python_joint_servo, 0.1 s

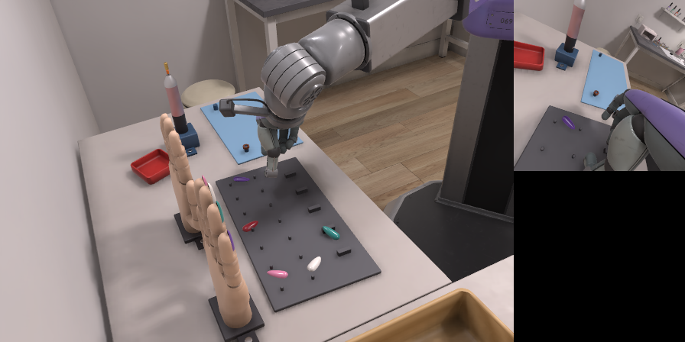R joints 21 83 176 -31 -94 127, 611 -323 840, 17 -7 -98, -80 -59 -10, 33, tips 15 12 112, 15 84 113, 6 36 87, -9 32 78, -19 32 71. Torso joints 630. Base. Camera 1126 35 1312, -64 -47 -61, -52 85 -11
arm.servo_j([0.365, 1.442, 0.176, -0.532, -1.641, 2.218])
arm.gripper.move(0.033)
arm.move_thumb(0.015, 0.012, 0.112)
arm.move_index(0.015, 0.084, 0.113)
arm.move_middle(0.006, 0.036, 0.087)
arm.move_ring(-0.009, 0.032, 0.078)
arm.move_little(-0.019, 0.032, 0.071)
torso.move(0.630)
base.move(0.000, 0.000, 0.000)

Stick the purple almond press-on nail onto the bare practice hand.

arm.servo_j([0.368, 1.454, 0.174, -0.530, -1.591, 2.046])
arm.gripper.move(0.040)
arm.move_thumb(0.015, 0.007, 0.119)
arm.move_index(0.015, 0.088, 0.120)
arm.move_middle(0.006, 0.037, 0.087)
arm.move_little(-0.018, 0.032, 0.071)
